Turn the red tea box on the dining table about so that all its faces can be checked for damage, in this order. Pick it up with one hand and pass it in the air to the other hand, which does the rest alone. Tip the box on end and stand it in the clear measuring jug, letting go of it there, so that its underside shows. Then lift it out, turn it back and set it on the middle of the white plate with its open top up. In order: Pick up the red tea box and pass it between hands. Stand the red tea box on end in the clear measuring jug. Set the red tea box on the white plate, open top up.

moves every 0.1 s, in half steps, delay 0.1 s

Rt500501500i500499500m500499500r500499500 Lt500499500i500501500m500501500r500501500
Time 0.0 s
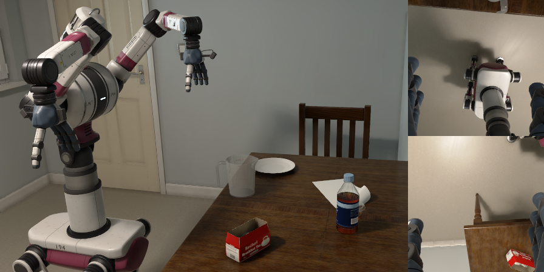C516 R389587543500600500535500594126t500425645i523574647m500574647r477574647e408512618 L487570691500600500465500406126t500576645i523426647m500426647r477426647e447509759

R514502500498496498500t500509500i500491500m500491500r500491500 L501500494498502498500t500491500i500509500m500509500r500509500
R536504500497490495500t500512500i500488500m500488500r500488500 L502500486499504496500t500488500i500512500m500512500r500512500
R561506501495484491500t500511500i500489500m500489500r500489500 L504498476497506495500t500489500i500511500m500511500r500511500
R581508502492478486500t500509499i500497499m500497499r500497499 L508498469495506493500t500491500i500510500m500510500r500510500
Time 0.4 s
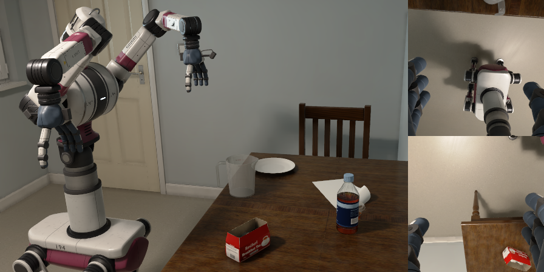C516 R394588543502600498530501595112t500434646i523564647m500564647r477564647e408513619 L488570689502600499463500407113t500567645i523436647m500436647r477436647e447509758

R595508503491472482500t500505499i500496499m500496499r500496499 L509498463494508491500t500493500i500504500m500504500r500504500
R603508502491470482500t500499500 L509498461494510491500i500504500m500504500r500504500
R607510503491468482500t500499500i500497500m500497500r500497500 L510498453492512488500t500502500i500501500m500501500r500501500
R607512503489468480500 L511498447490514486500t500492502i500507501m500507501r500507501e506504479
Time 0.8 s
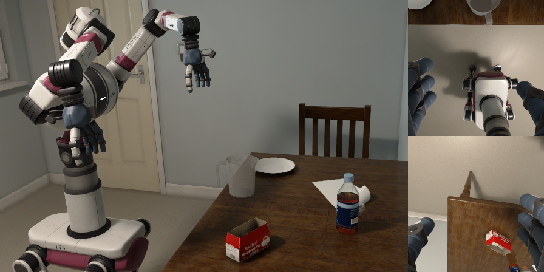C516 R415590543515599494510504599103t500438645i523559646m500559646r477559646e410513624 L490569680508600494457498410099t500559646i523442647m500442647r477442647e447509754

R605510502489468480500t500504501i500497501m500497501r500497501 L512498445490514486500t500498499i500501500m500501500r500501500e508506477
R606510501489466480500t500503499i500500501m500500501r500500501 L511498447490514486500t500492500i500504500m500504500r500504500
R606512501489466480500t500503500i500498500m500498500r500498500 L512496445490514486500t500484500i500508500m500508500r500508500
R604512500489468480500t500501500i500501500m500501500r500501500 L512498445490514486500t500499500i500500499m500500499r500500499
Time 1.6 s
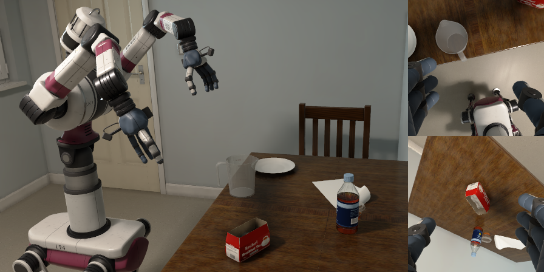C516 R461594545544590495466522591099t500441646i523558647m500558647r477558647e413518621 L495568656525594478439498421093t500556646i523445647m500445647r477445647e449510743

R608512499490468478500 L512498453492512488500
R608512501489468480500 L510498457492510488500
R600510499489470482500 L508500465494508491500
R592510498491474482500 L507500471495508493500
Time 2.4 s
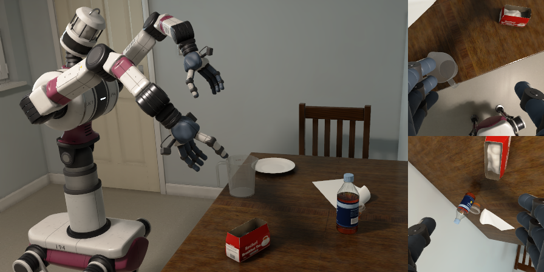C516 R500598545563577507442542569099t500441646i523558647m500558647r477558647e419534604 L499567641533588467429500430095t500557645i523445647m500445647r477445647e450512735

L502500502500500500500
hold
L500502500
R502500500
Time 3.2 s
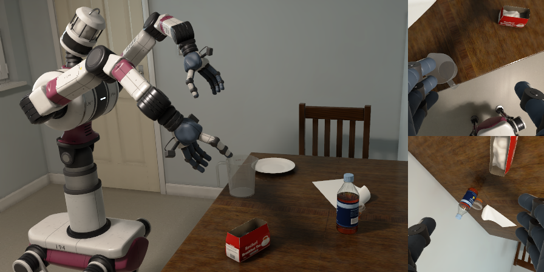C516 R503599545569572508444547568099t500441646i523558647m500558647r477558647e418534602 L499568641533588467429500430095t500557645i523445647m500445647r477445647e450512735

R532504502497498471500e490500474
R536504500496500467500e485500469
R537504498496504463500e484502467
R536502494496510465500e482502466 L500500498
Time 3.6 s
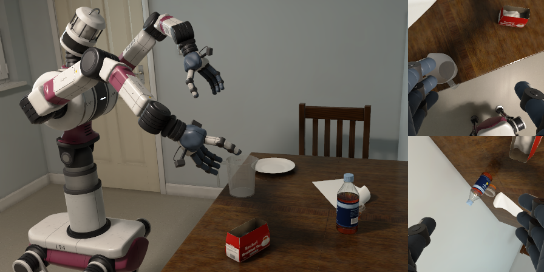C516 R510599546583556507454559567099t500441646i523558647m500558647r477558647e416534598 L499567642533588467429500430095t500557645i523445647m500445647r477445647e450512735

R530502493495516469500e480502462
R525502494495520473500e477502459
R519508497496522479500e473502459
R514514500498522489500e473506457
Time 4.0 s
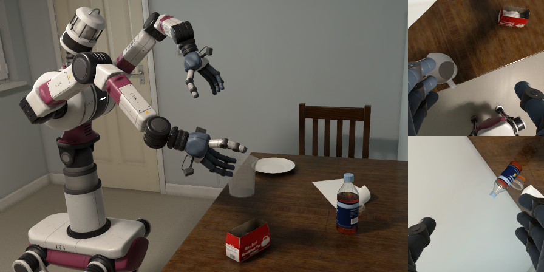C516 R517600544593535492480569569099t500441646i523558647m500558647r477558647e410535588 L499568641533588467429500430095t500557645i523445647m500445647r477445647e450512734

R508514503500522500500e466504453
R500516502501520514500e462506451
R492514499503512527500e463506455
R483510495504502535500e463508457
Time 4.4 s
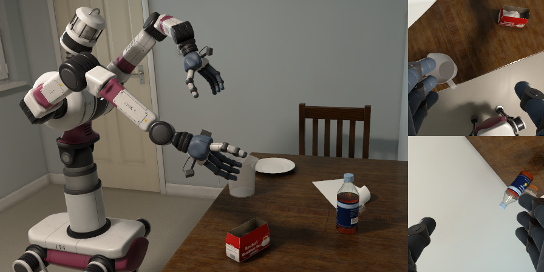C516 R518603544589540480486568572099t500441646i523558647m500558647r477558647e405536580 L499567641533588467429500430095t500557645i523445647m500445647r477445647e450512735

R475502492504496537500e459512458
R467494490504492533500e464510463 Le504502503
R464492498509486530500e467508470
R463492502509484528500
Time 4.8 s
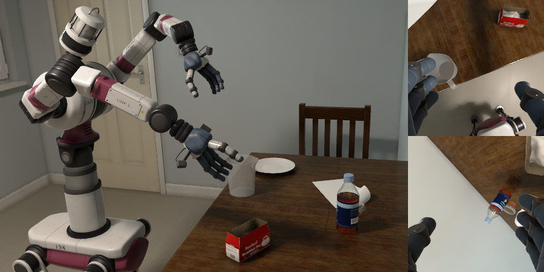C516 R512603543577562485467559573099t500441646i523558647m500558647r477558647e397537572 L499567641533588466429500430095t500557645i523445647m500445647r477445647e450512735

R465484502508482524500
R465480504509482518500
R468480507510482514500
R475486506506484509500
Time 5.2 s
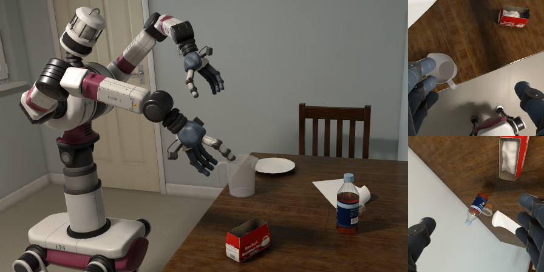C516 R504600544568574499449548571099t500441646i523558647m500558647r477558647e391538567 L499567641533588467429500430095t500557645i523445647m500445647r477445647e451513735

R483490505505490507500
R489492502503494505500
hold
hold
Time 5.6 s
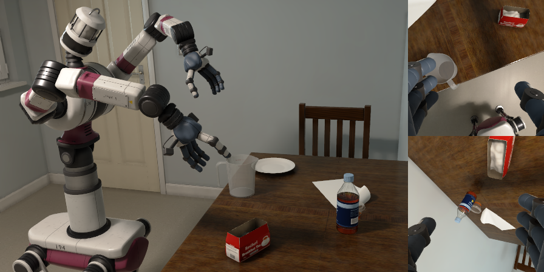C516 R500598545564577506442543569099t500441646i523558647m500558647r477558647e389539565 L499567641533588467429500430095t500557645i523445647m500445647r477445647e451513735

hold
hold
hold
R500508500 L500508500e493496495
R500522500e501516494 L502520498e484492489
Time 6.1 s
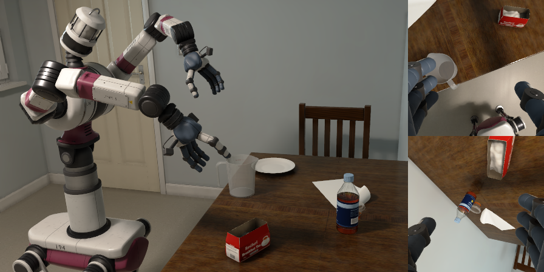C516 R500598545564577506442543569099t500441646i523558647m500558647r477558647e389540565 L499568641533588466429500430095t500557645i523445647m500445647r477445647e450512734

R502536498502500502500e502526490 L504534499e480498484
R502546498e504532487 L504544499502500502500e483508483
R502558500e503538482 L504554499e487516481
R504562499500500500500e504540480 L505560497500500502500e487516481
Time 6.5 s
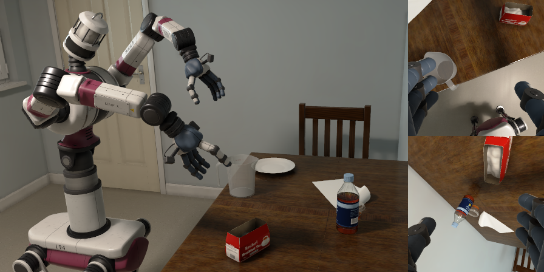C516 R500606545563578507441542569099t500441646i523558647m500558647r477558647e389545563 L500575641532589467429500430095t500557645i523445647m500445647r477445647e447513732

R500558498e504540480 L502556498e491518484
R500546500502500502500e501534482 L502544500e496520489
R500542500e501530484 L502540500502500500500e505526495
R500542500e501532484 L500544500502500502500e522536504
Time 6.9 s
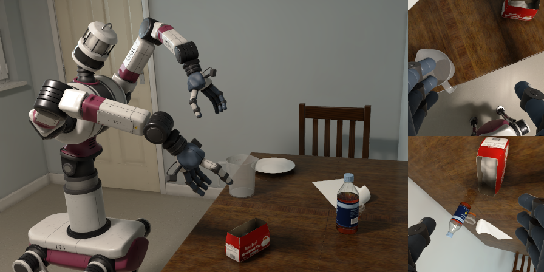C516 R501618545562578507441541569099t500441646i523558647m500558647r477558647e390553559 L501587641531589467429499430095t500557645i523445647m500445647r477445647e446517728

R502544500e501532482 L498546500e545550520
R502544500e501534482 L498544500e563564532
R500542500e499534482 L500542500e573574533
R500542500e497536481 L500542500e578580530
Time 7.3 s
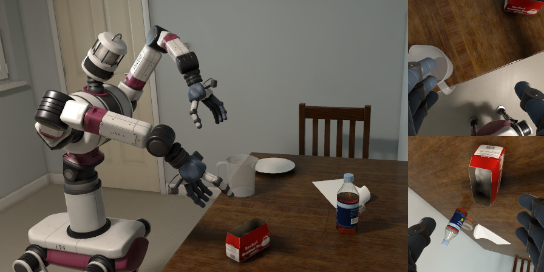C516 R501628545562578507441541569099t500441646i523558647m500558647r477558647e390560555 L500597641530590468429499430095t500557645i523445647m500445647r477445647e454527732

R500536500e497534483 L500536500e569576524
R498536502e492546476 L500536500e568578520
R497534504e485562469 L498534502e562574515
R500530502e484572467 L498530500500500500500e551566511
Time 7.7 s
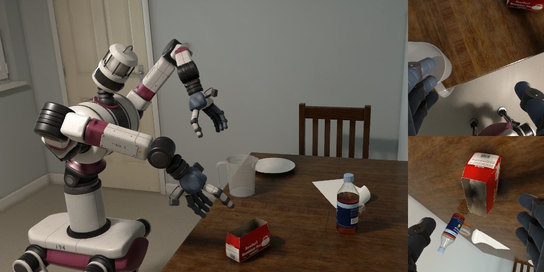C516 R501637545562578507441541569099t500441646i523558647m500558647r477558647e389568551 L500605641531589467429499430095t500557645i523445647m500445647r477445647e470544738

R498528500500500498500e480588462 L496528501500500498500e552570507
R498526500e480592462 L498528502500500498500e552572505
R500516498498500498500e485578473 L498520502498500498500e542560503
R498502500499500496500e487554481 L494506501498500498500e526542503
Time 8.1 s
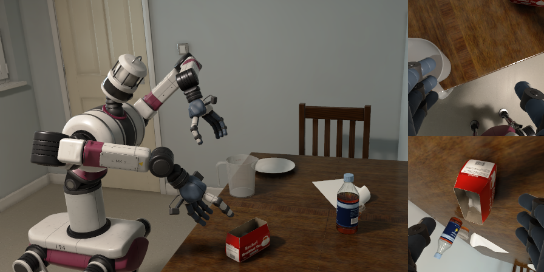C516 R501644545563578507441541569099t500441646i523558647m500558647r477558647e385590542 L500613641532589467429500430095t500557645i523445647m500445647r477445647e483562740

R496494501e491526492 L494498501e510518500
L498500500e502504500
R500498502
L500504502500500500500
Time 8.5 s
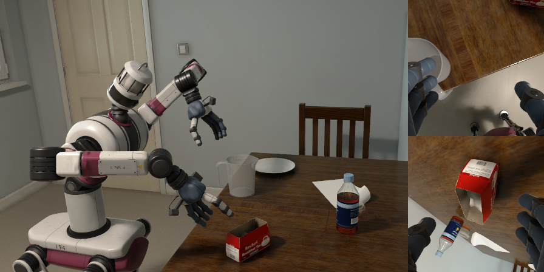C516 R500643545564576506442543569099t500441646i523558647m500558647r477558647e383593541 L499612641533588466429500430095t500557645i523445647m500445647r477445647e484564740

hold
R504506499
R507504497501500504500
R513506496504500511500e528500503
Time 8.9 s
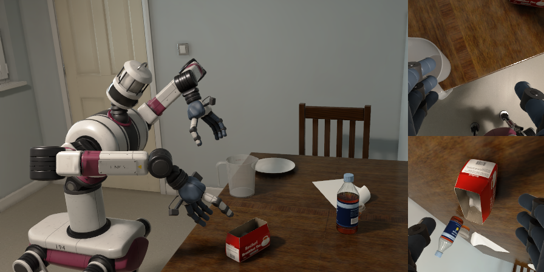C516 R500643545564577506442543569099t500441646i523558647m500558647r477558647e384593541 L499612642533588466429500430095t500557645i523445647m500445647r477445647e484564740

R523510498507500516500e544506504
R529514497509500520500e559510509 Le503504496
R536516494512500524500e574508515
R538516494514500525500
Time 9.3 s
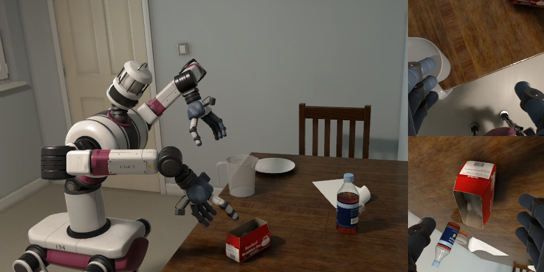C516 R505645544555583510438533571099t500441646i523558647m500558647r477558647e393594542 L499612641533588467429500430095t500557645i523445647m500445647r477445647e485565740

R533516498510500522500 L500502500
R527514497509500520500
R519508497506500513500
R513504498503500507500
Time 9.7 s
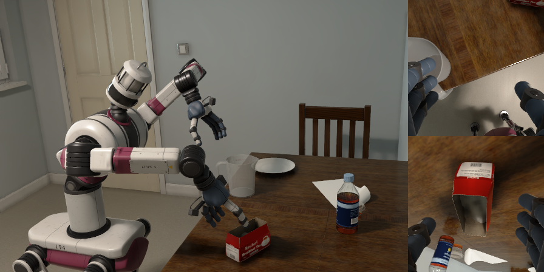C516 R512648543539590519433514573099t500441646i523558647m500558647r477558647e412595548 L499613641533588467429500430095t500557645i523445647m500445647r477445647e484564740

hold
hold
R500502500500500500500
hold
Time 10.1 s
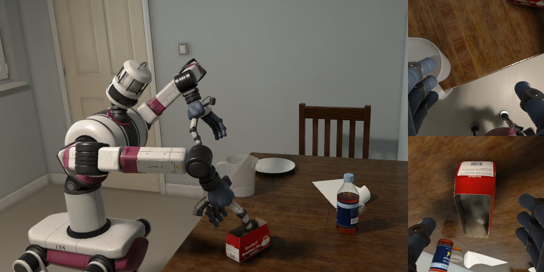C516 R513648543537591519433512573099t500441646i523558647m500558647r477558647e413595549 L499612641533588466429500430095t500557645i523445647m500445647r477445647e484564740

R502504502
R505516505
R511528506i500501500m500501500r500501500
R517540509500502500500t500505500i500499500m500499500r500499500
R520550512500504500500i500496500m500496500r500496500
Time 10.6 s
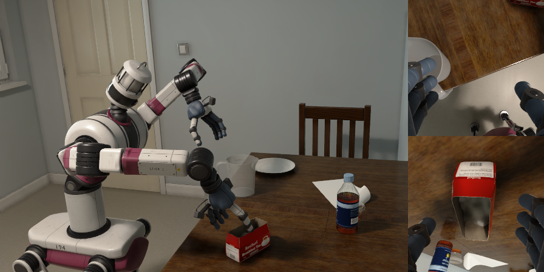C516 R514652544537591519433512573099t500441646i523558647m500558647r477558647e414596549 L499612641533588466429500430095t500557645i523445647m500445647r477445647e484564740

R522558512
R523558510i500496500m500496500r500496500
R521550510i500496500m500496500r500496500
R517540507t500507500i500491500m500491500r500491500
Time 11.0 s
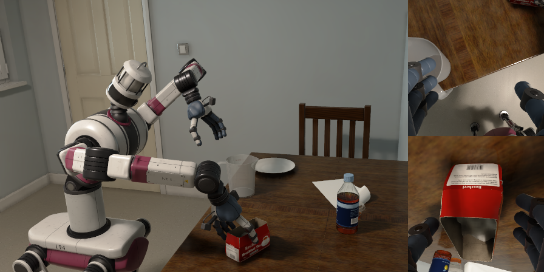C516 R519665547537591519434512574091t500445646i523554647m500554647r477554647e420602551 L499612641533588466429500430095t500557645i523445647m500445647r477445647e484564740

R511526506t500509500i500489500m500489500r500489500
R506518503t500509500
Rt500507500
Rt500497500i500499500m500499500r500499500
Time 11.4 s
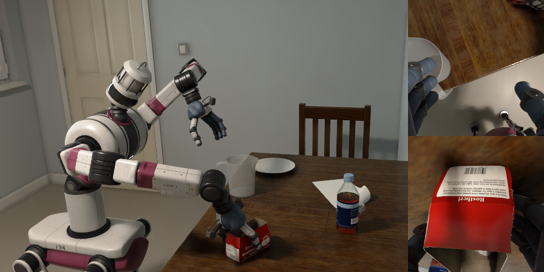C516 R521670548538591519434512574073t500453646i523544647m500544647r477544647e422604552 L499612641533588466429500430095t500557645i523445647m500445647r477445647e484564740

Rt500501500i500498500m500498500r500498500
Rt500507499i500493499m500494499r500494499
R502500500t500513499i500491499m500492499r500492499
Ri500492499m500493499r500493499
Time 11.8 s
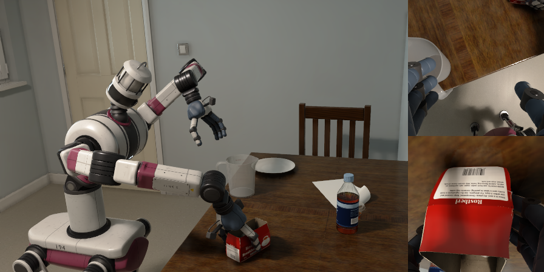C516 R521670548538591519434512574067t500455645i523541647m500540646r477540646e422604552 L499612641533588466429500430095t500557645i523445647m500445647r477445647e484564740

R500500500t500512498i500490499m500490499r500491499
Rt500512498i500489499r500491499
Rt500512498m500490499
hold
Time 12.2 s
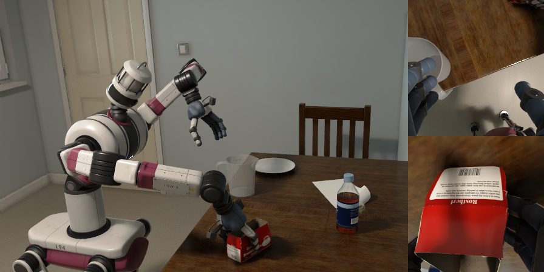C516 R522670548538591519434512574061t500458645i523538646m500537646r477537646e423604552 L499612641533588466429500430095t500557645i523445647m500445647r477445647e484564740

Rt500513498i500491499m500492499
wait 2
R500490500 L500502498494504497500t500495500i500503500m500503500r500503500e508512510
R500476500 L501504496489510496500e517524521
R500458502 L501506494483516493500e525538531
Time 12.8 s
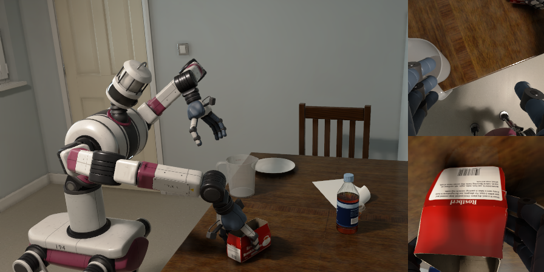C516 R521669548538591519434512574061t500458645i523537646m500537646r477536646e422603552 L499613641533587463427499431092t500556645i523446647m500446647r477446647e486567742

R497442508500498500500 L499504494477518490500t500498500i500499500m500499500r500499500e533554532
R491432519500490500500 L501506492475520490500t500491500i500504500m500504500r500504500e538568537
R484426534500482500500 L503508492473522491500t500501500i500500499m500500499r500500499e536576539
R475434548500474500500 L503510492472524489500t500492500i500505500m500505500r500505500e527570543
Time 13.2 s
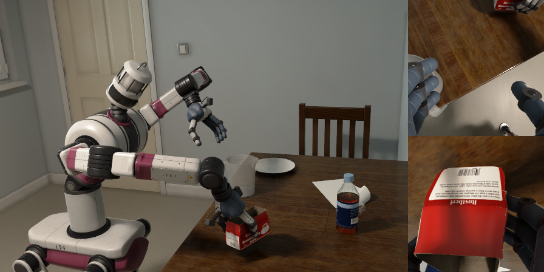C516 R521658550537591520432512572061t500458645i523537646m500537646r477536646e421598552 L499613639533579448419495441087t500552645i523447647m500447647r477447647e492576748

R471442558500470500500 L501508492472524489500t500503500i500499500m500499500r500499500e517558544
R468450563502468500500 L500506490472522489500i500500499m500500499r500500499
R468458563502466502500 L502510490472522489500i500499500m500499500r500499500
R471458562500466502500 L504510491472524489500
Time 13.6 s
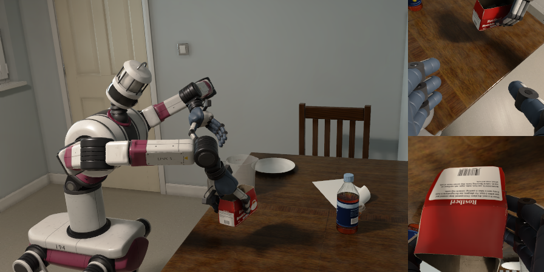C516 R515645562532591527418513556061t500458645i523537646m500537646r477536646e416592551 L499615637528563428410491457084t500551645i523449647m500449647r477449647e496589757

R470456564500466500500e496498497 L503508492472524489500
R468456563502466500500e497506495 L502508490472522489500
R469458561502466500500e500504498 L502510488473522491500
R471456562502466500500e506504501 L504508489473524491500
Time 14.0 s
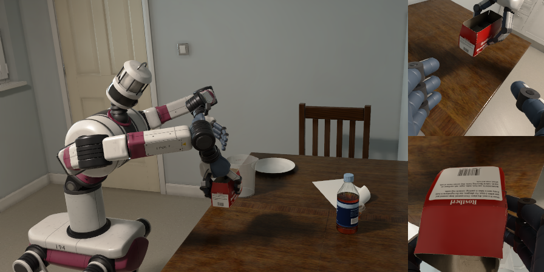C516 R508636576524591534407512534061t500458645i523537646m500537646r477536646e415590551 L500616634519544412403492475086t500552645i523449647m500449647r477449647e497600764

R471456562502468500500e509504504 L504508491472522489500
R474464554500472500500e511504504 L502510490473520489500
R480470545500476500500e511500506 L501508492477518492500
R486478534502482502500 L503506492485514495500
